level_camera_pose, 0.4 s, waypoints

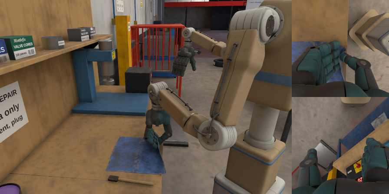R 299 369 1434, 0 100 0, -78 0 -63, 156, tips 0 -96 181, 43 93 184, 14 93 184, -14 93 184, -43 93 184. L 56 569 824, 2 100 1, 99 -2 -11, 0, tips 0 9 177, 43 -12 182, 14 -12 182, -14 -12 182, -43 -12 182. Camera 596, 0 38 93, 100 1 0
R575592609500600500422500437156t500500500i500500500m500500500r500500500l500500500 L514642456502600501599498489000t500500500i500500500m500500500r500500500l500500500

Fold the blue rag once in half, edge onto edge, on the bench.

L514639456500600504599501489000t500483492i500506497m500508497r500508497l500506497
